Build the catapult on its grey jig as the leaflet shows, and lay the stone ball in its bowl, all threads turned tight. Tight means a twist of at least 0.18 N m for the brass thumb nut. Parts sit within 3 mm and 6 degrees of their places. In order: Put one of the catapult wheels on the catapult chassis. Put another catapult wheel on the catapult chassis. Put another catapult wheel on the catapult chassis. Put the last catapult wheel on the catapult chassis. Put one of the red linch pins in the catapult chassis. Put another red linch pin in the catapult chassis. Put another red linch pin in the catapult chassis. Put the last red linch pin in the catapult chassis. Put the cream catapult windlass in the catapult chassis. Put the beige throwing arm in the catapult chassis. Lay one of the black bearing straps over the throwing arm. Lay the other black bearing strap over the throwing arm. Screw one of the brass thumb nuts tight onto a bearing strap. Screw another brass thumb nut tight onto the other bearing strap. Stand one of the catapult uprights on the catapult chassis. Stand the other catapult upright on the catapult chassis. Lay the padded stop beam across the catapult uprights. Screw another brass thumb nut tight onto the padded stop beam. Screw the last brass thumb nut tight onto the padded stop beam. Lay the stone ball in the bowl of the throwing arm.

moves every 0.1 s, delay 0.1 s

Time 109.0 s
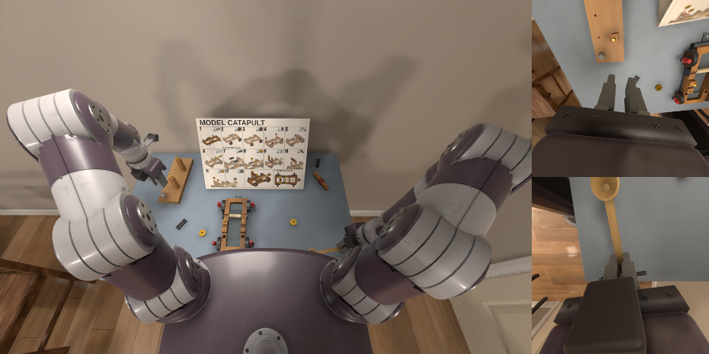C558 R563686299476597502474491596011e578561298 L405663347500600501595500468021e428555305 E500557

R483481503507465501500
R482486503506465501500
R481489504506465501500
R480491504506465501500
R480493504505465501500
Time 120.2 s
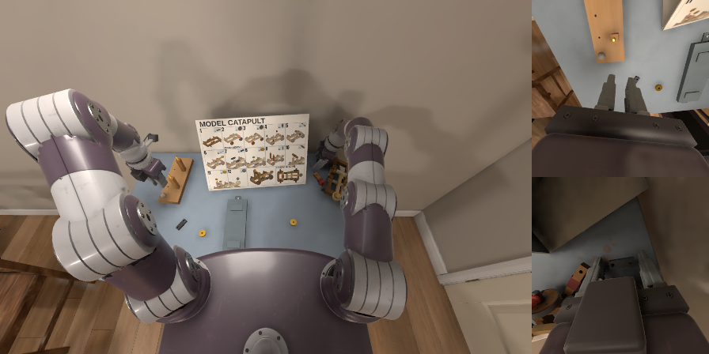C558 R557701400474596506523500597061e562604341 L405663347500600501595500468021e429555304 E500557

R500499499500500500460
R501499499500500500460
R501499499500500500460
R500499499500500500490
R500499498500500500490
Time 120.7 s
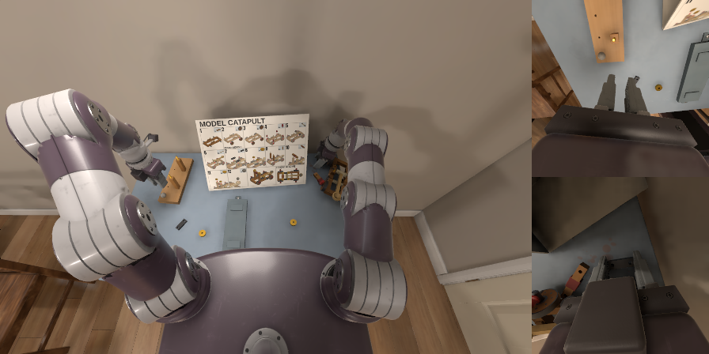C558 R558701400474596506523500597045e562604341 L405663347500600501595500468021e428555304 E500557

R500499498500500500490
R500499499
hold
hold
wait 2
R500494499
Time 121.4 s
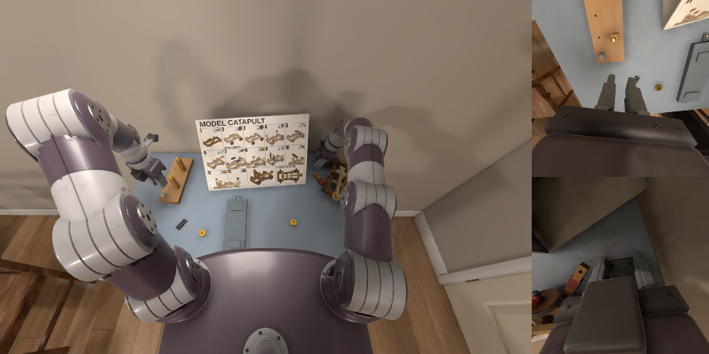C558 R557701400474597506523500597045e562604341 L405663347500600501595500468021e429555304 E500557

R500488498
R500483492
R500480483
R501480467
R501481451
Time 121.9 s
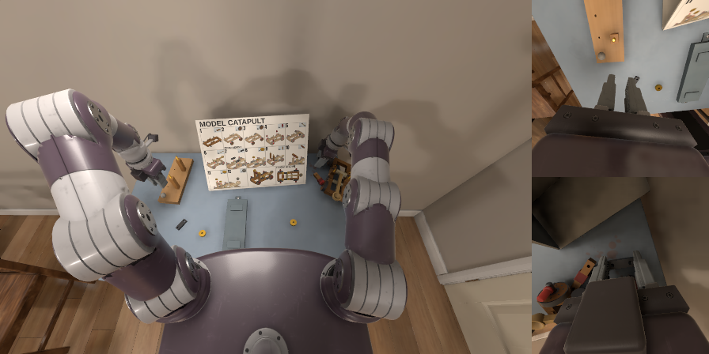C558 R557695397475596507523499597045e562595340 L405663347500600501595500468021e428555304 E500557

R499480442499500500500
R496480441
R488480442498499500500
R479480445498498500500
R465481454499497500500
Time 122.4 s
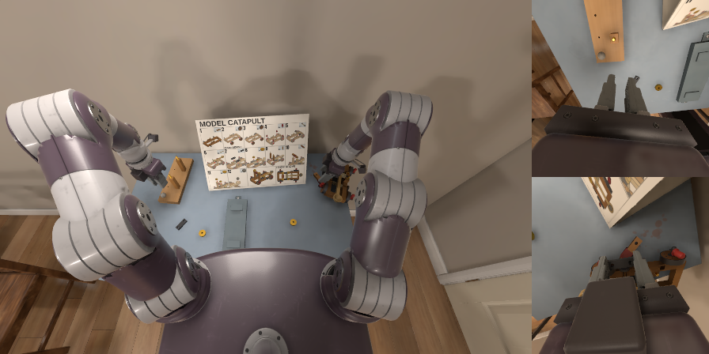C558 R555685369475597507523499597045e562570330 L405662347500600500595500468021e428555305 E500557

R454484465499496500500
R447489471499496500500e464482493 Le500501501
R444493474499496500500e462487495
R443495475499495501500e460492492
R443497475499495501500e460496489
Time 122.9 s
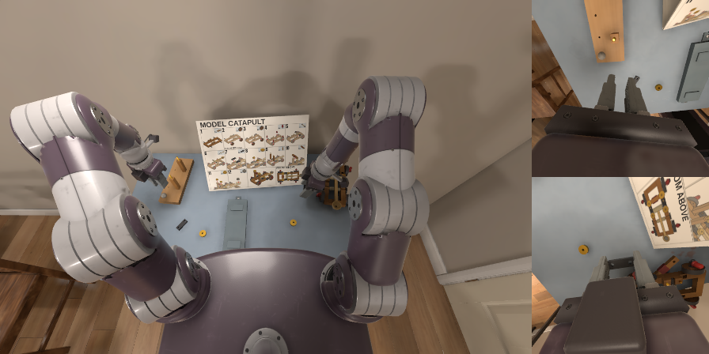C558 R532679350476597505517499599045e546558323 L405664347500600500595500468021e429556305 E500557

R443498475500496501500e459498488
R444499475500496501500e459498487
R443499475500496501500e460500486
R443499476500496501500e460501484
R443499476500496501500e462502483
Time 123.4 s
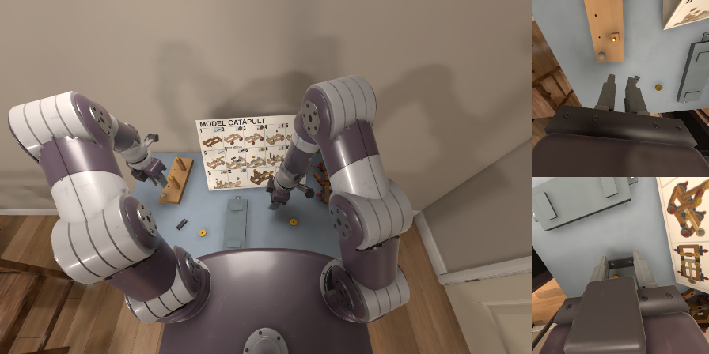C558 R501677337476597503510500600045e524556315 L405663347500600501595500468021e429555305 E500557

R442499476500496501500e463503482
R443499476500495501500
R444499477500496502500
R449502479500496502500
R457505483
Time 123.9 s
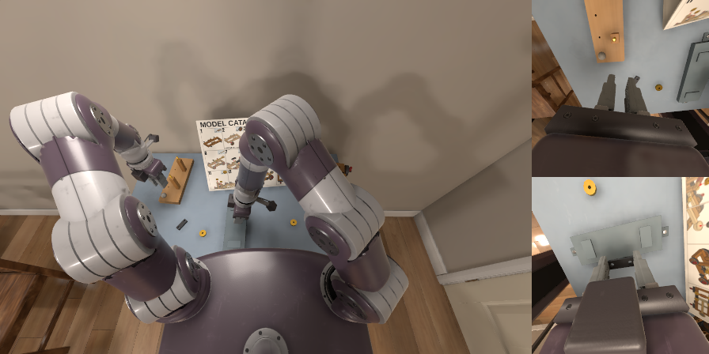C558 R471678324476597501502500600045e504558305 L405663347500600501595500468021e429556305 E500557

R474509490500498501500
R490511496
R497507499
hold
hold
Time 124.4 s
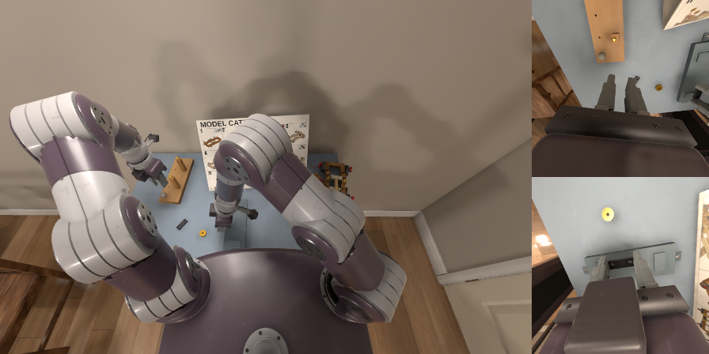C558 R459683319475597500499500600045e496564302 L405663347500600501595500468021e429555305 E500557

R501499499
hold
R502499499
R507497498499500500500
R514495497497500500500
R527493496496499500500
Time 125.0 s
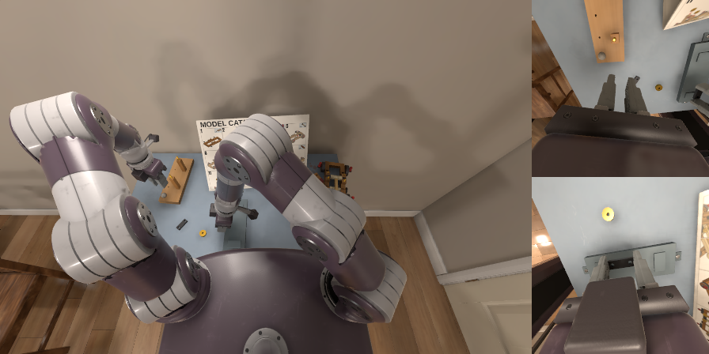C558 R460682319475597499499500600045e496563302 L405663347500600501595500468021e429556305 E500557

R540492495495500500500
R550493493495501501500e528488510
R557498492496502501500e531491513
R557509493498503502500
R554520494501503502500
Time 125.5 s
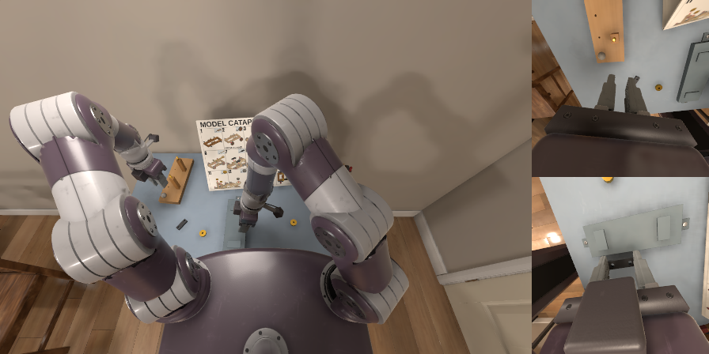C558 R481679317473596492500508600045e509557307 L405663347500600501595500468021e429555305 E500557

R547531495504501500500
R539538495506499498500
R527535496505498497500
R517529497504498497500
R508519499
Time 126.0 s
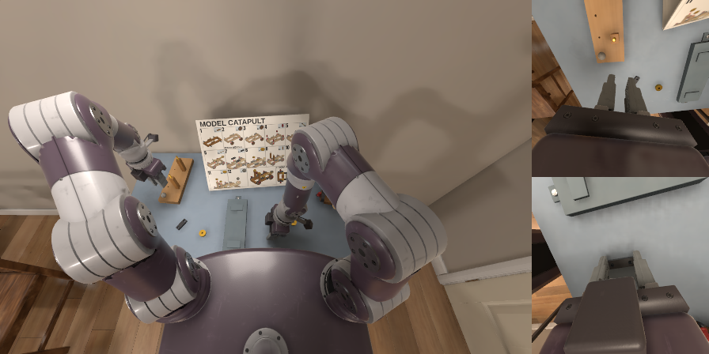C558 R503695315472596498500503600045e524571308 L405663347500600501595500468021e429555305 E500557

R503510499501499499500
R501504499
hold
hold
R501500499500500500510
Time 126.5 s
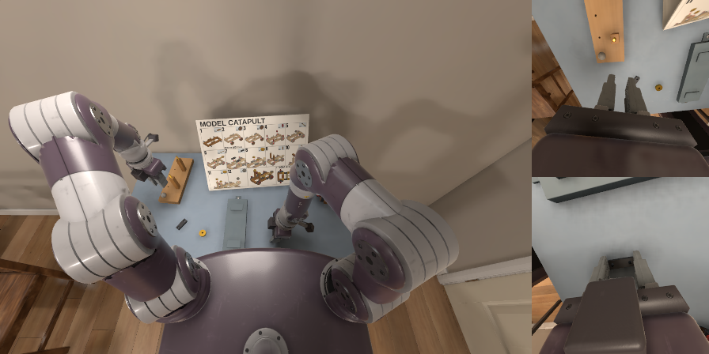C558 R505701315473596499499500600045e525577306 L405663347500600501595500468021e429555305 E500557

R501500499500500500508
hold
hold
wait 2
R502495499
R503490500e504492495
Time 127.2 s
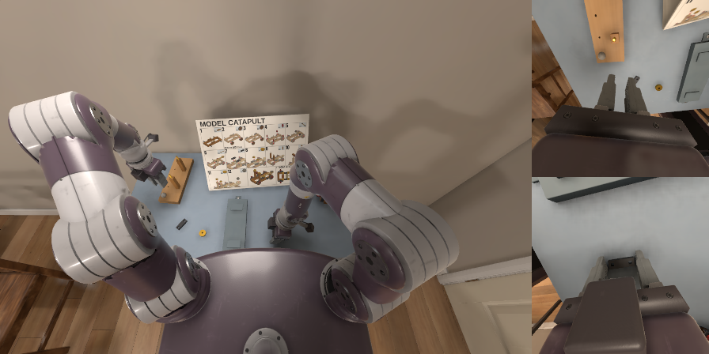C558 R505701315474596499499501600053e525577306 L405663347500600501595500468021e429555305 E500557

R504486499e507488492
R505484499500501500500
R508480503500506501500
R512478508499513503540e517481495
R518477516497522505540e523482498 Le500500500
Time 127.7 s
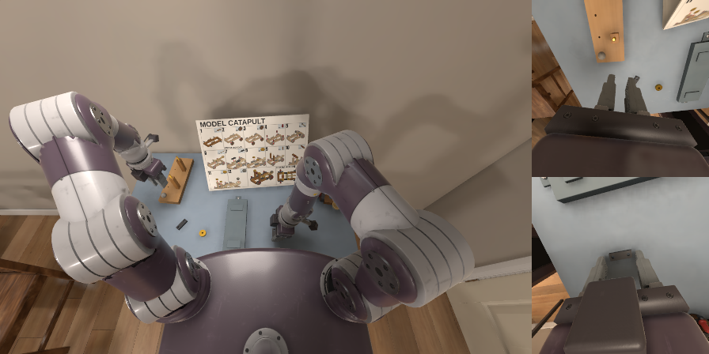C558 R507693316473596500503500600053e529570303 L405663347500600501595500468021e429555305 E500557

R524477522495529506536
R528478526494533507500
R531481529493534506500
R534484533492534505500
R538487536490534504500
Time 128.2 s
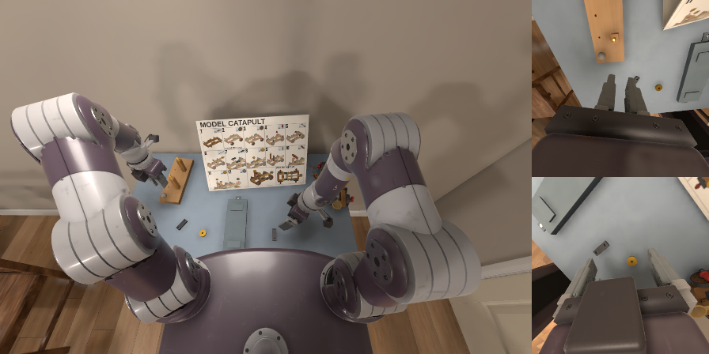C558 R520682328465593508551512585094e543561306 L405664347500600501595500468021e429556305 E500557

R543492538489532501500
R546497540487531499500
R548500540487529496500
R549501540487528492500
R549501540489526488500
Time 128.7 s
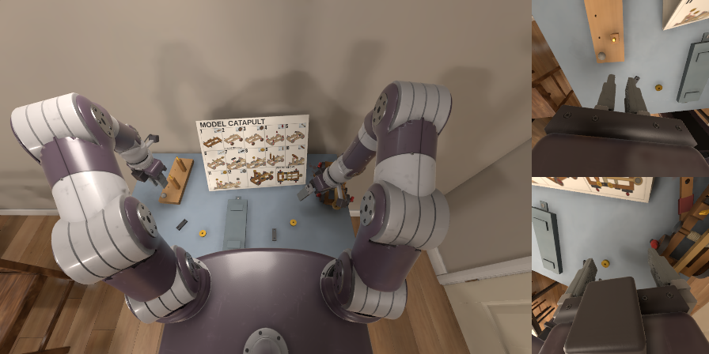C558 R543678349469595508589527538094e557559320 L405664347500600501595500468021e429556305 E500557

R549501539490526485500
R545501536493524484500
R539501531496521484500
R526505520498513488500
R513508510500506493500
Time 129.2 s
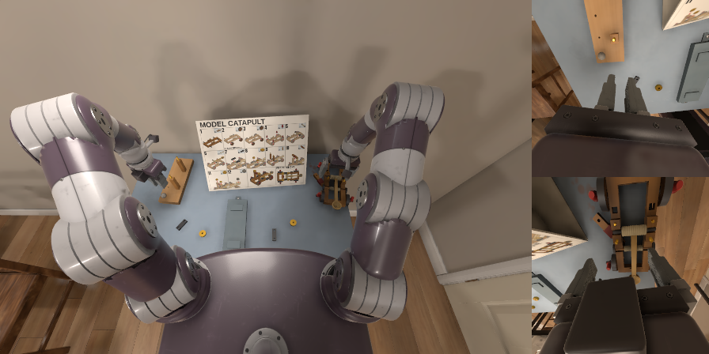C558 R567679368494600500599506491094e562566328 L405663347500600501595500468021e429556304 E500557

R504506503
hold
hold
hold
R501505499500501500500
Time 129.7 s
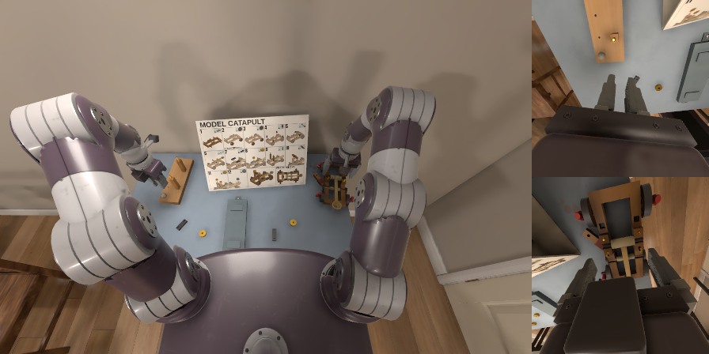C558 R571681371500600500599500485094e562569330 L405663347500600501595500468021e429556304 E500557

R503510499
R504513498
R504514499
R502513499
R501510499
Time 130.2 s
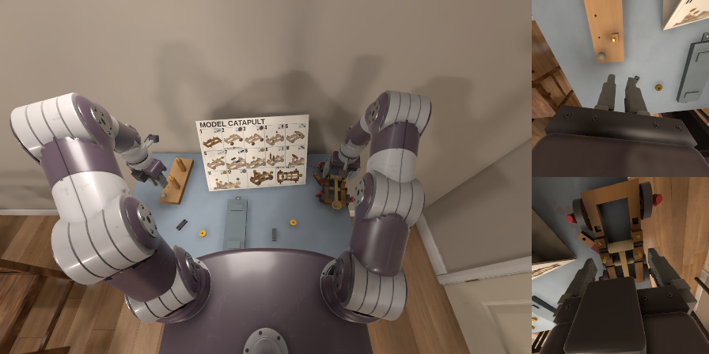C558 R572687371500600500599500485094e563573332 L405663347500600501595500468021e429556304 E500557

R500505498
R500501499
hold
hold
R500503499
R500506498
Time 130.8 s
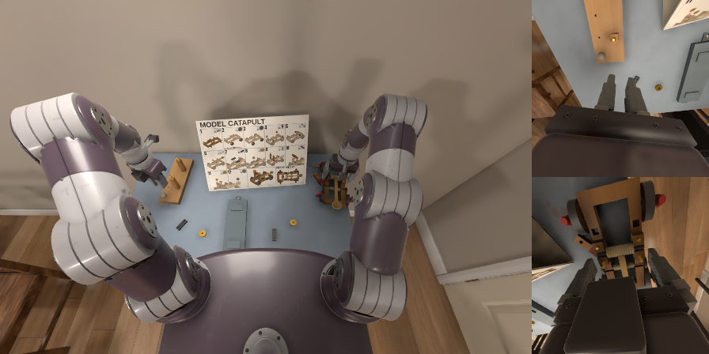C558 R572690371500600500599500485094e563575333 L405663347500600501595500468021e429556304 E500557

R500509499500500501500
R500509499
R500510499500500500500
R500509499
R500509499
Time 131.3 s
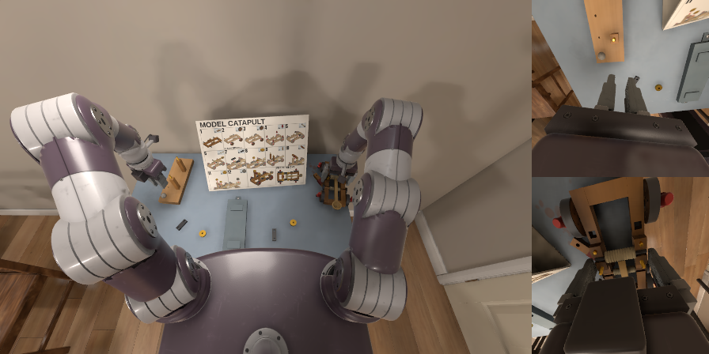C558 R572695371499600500599501484094e564579334 L405663347500600501595500468021e429556304 E500557

R501508499
hold
hold
hold
R499499499500500500460
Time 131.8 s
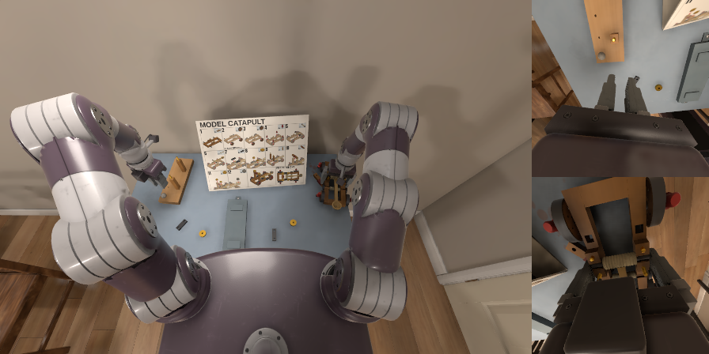C558 R572698371500600500599500484094e564581335 L405663347500600501595500468021e429556304 E500557

R500499499500500500460
R500500499500500500460
R500500499500500500460
R500500499500500500490
R500500499500500500490
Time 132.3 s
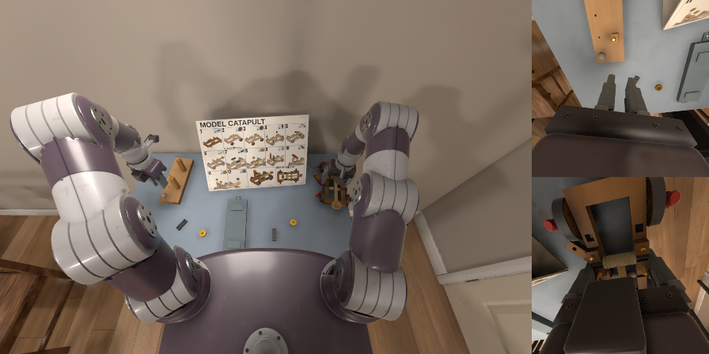C558 R572698371500600500599500485086e564581335 L405663347500600501595500468021e429556305 E500557

R500500499500501500490
hold
hold
R500500499500500500500
hold
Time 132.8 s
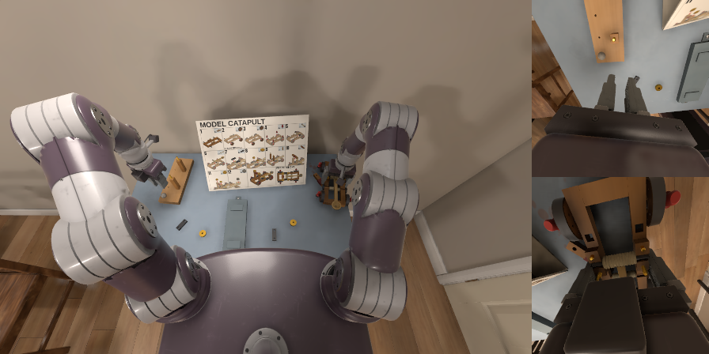C558 R572698371500600500599500484086e564581335 L405663347500600501595500468021e429556304 E500557

hold
hold
R500497499
R500494499
R500489500
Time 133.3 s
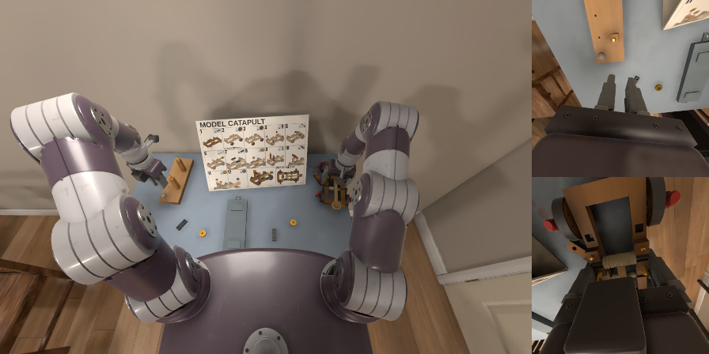C558 R572697370500600500599500484086e564581335 L405663347500600501595500468021e429556304 E500557

R500486500
R500481499
R500479499
R501482500
R501486500
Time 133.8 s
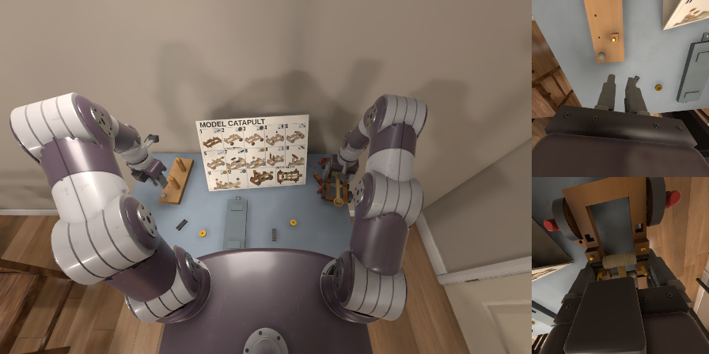C558 R572689371500600500599500484086e563575333 L405663347500600501595500468021e429556304 E500557

R500491499
hold
hold
hold
R499497493500498500500
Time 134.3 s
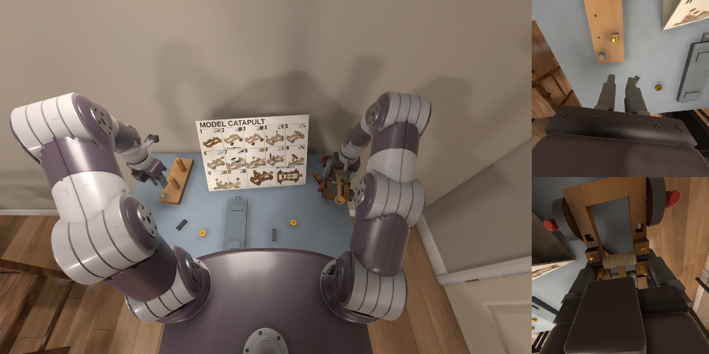C558 R572687371500600500599500484086e563573331 L405663347500600501595500468021e429556304 E500557

R497496484500495500500
R494496474500492500500
R492495466499489500500
R491494462499488500500
R490494461499488500500
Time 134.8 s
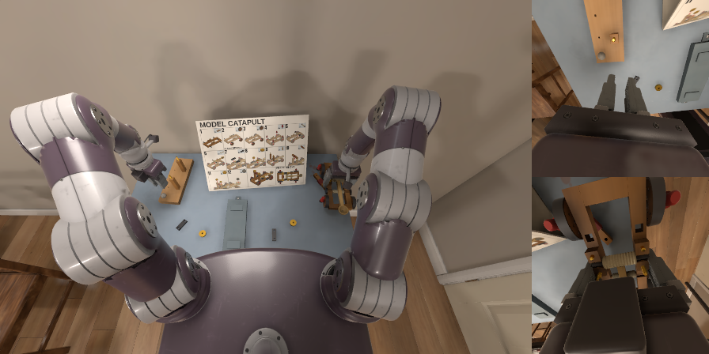C558 R569686359500600500600500499086e562567328 L405663347500600501595500468021e429556304 E500557

R488495461499485501500
R486495463499483501500
R484495467500481500500
R482496471500479500500
R481497476499478500500
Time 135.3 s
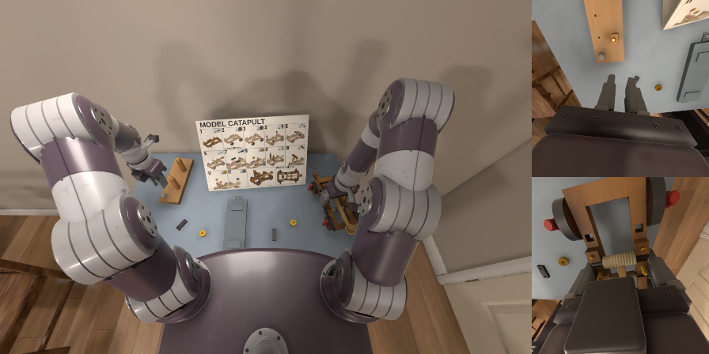C558 R562684340500600501595500530086e559560322 L405663347500600501595500468021e429556305 E500557

R481497480499478500500
R481497484500478501500
R481498486500478501500
R481498488500478501500
R481498490500478500500
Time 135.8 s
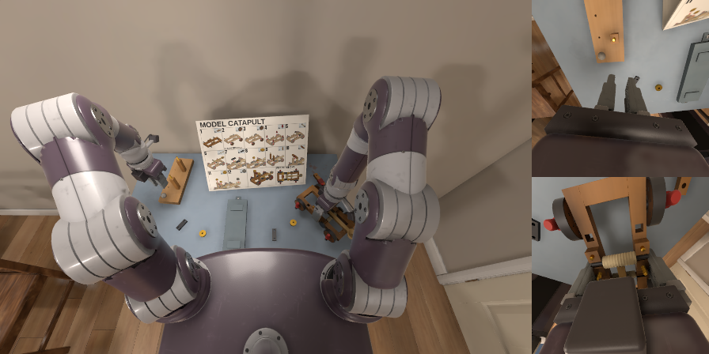C558 R551683331500600500574500567086e552557320 L405663347500600501595500468021e429556305 E500557

R481498491500478500500e484499494
R480498493500478501500e484500491 Le501501499
R481498493499478501500
R480497494499478501500
R480498495500478501500
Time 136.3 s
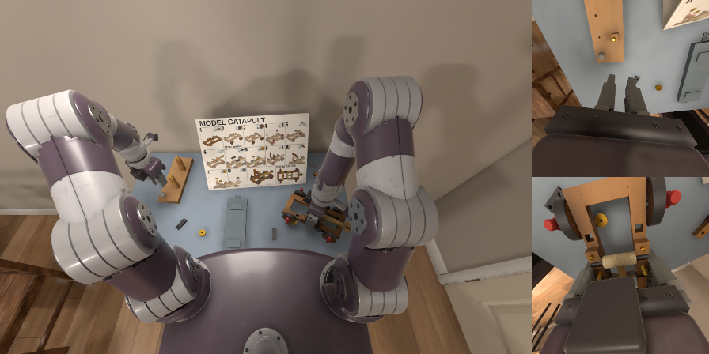C558 R541682327500600499540501592086e543556317 L405662347500600501595500468021e429555304 E500557

R480498495500478501500
R479498496500479501500
R478498496500478501500
R478498496500478501500
R477497497500478501500
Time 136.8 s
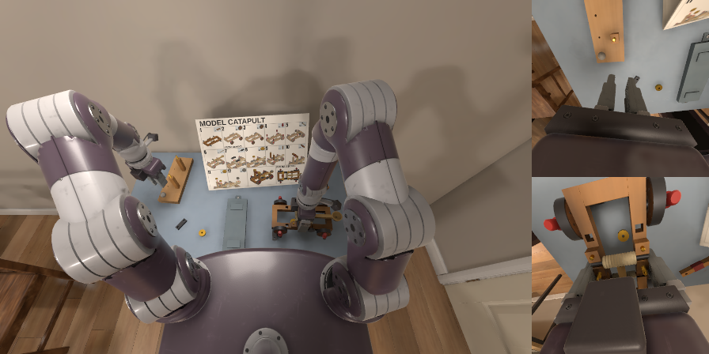C558 R529682324500600499498501600086e533556314 L405662347500600501595500468021e429555304 E500557

R476498497500478501500
R476498497501478500500
R475497498501478500500
R474498498500479501500
R473499498500479501500
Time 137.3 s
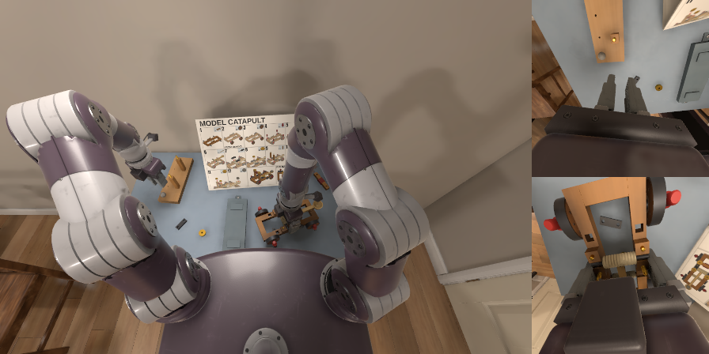C558 R515682322500600500457500590086e523556310 L405662347500600501595500468021e429555304 E500557

R473498499500478501500
R472498499500478500500
R470498500500478501500
R469498500500478501500
R470498500500478501500
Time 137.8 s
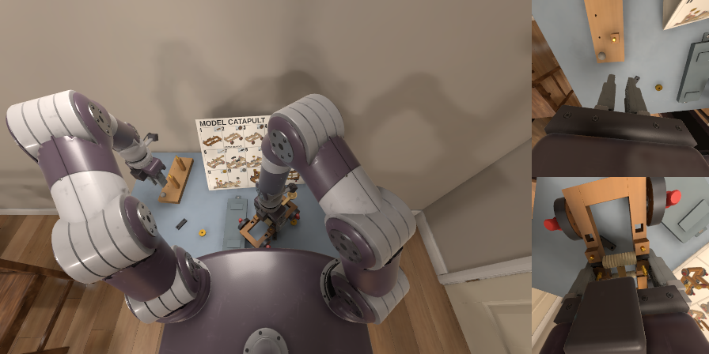C558 R500682322500600499424500565086e514558307 L405662347500600501595500468021e429555304 E500557

R470498500500478501500
R470499501500478501500
R469498501500478501500
R469498500500479501500
R470500500501479501500
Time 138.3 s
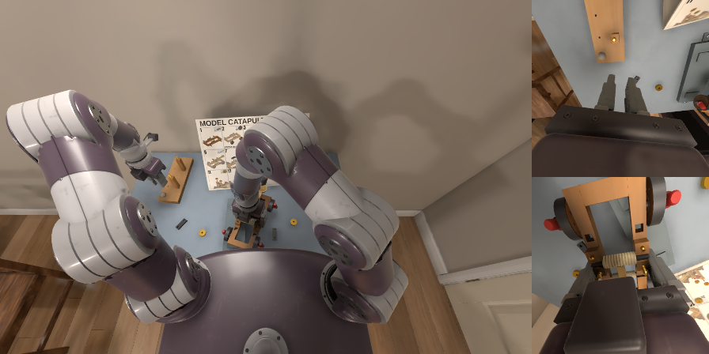C558 R483682322500600499404501528086e505561303 L405662347500600501595500468021e429555304 E500557

R471502501501480501500
R476507500500485501500
R481512500500490501500
R488512500
R494509500
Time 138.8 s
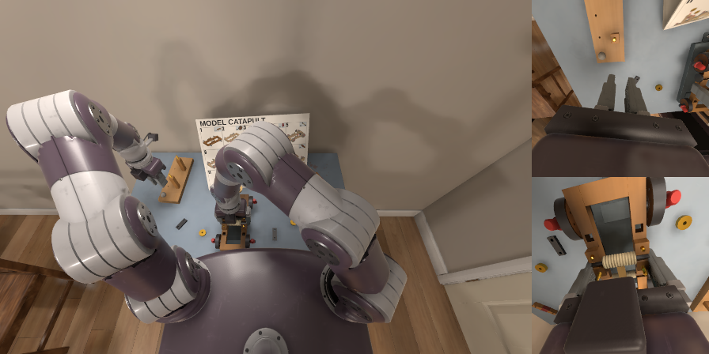C558 R470686322500600499400500499086e497567302 L405662347500600501595500468021e430555304 E500557

R498505500500500500500
hold
hold
hold
hold
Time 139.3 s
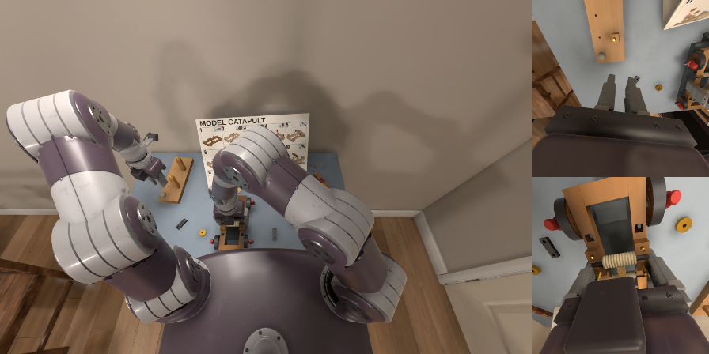C558 R469689322500600499400500499086e495570303 L405662347500600501595500468021e429555304 E500557

hold
hold
hold
R501502499501500501500
R501505499
